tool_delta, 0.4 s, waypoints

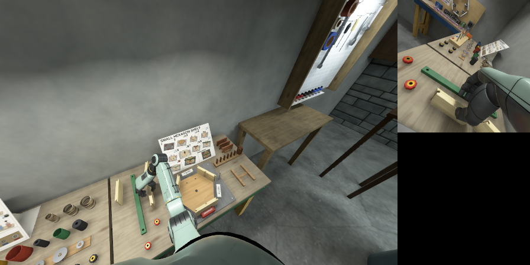R -316 831 372, 0 100 0, -90 0 -43, 29, tips 20 32 148, 31 81 150, 8 81 150, -13 49 80. Base. Head 28 42. Camera 939, 0 67 74, 100 0 0

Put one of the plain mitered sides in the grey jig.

R499499521500499500498t500502500i500497500m500497500r500500500
